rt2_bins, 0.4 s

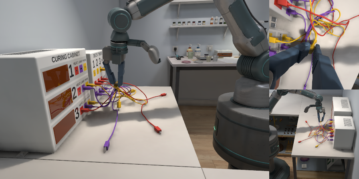R 549 328 132, 17 -15 -97, -93 -35 -11, 12. Base. Camera 164 904 314, 45 -84 -30, -88 -47 -3

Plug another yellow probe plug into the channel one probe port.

0 146 114 136 155 155 49 255 128 128 128
